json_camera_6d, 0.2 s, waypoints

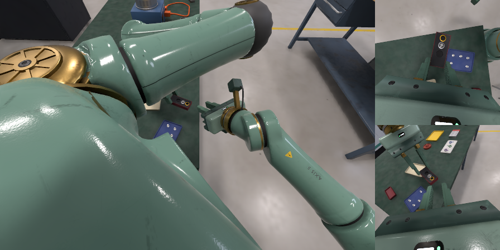R 55 -57 484, -44 -33 83, 85 -44 28, 22. L -59 -106 562, 38 64 67, -44 76 -48, 35. Camera 532, 0 -53 -85
{"right": {"position": [0.055, -0.057, 0.484], "rotation": [-0.275, -0.834, -0.478, 0.854, -0.441, 0.277], "gripper": 0.022}, "left": {"position": [-0.059, -0.106, 0.562], "rotation": [0.815, 0.109, -0.569, -0.438, 0.758, -0.483], "gripper": 0.035}}

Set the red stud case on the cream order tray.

{"right": {"position": [0.074, -0.043, 0.471], "rotation": [-0.276, -0.834, -0.477, 0.852, -0.443, 0.281], "gripper": 0.022}, "left": {"position": [-0.095, -0.113, 0.578], "rotation": [0.849, 0.045, -0.526, -0.350, 0.794, -0.497], "gripper": 0.000}}
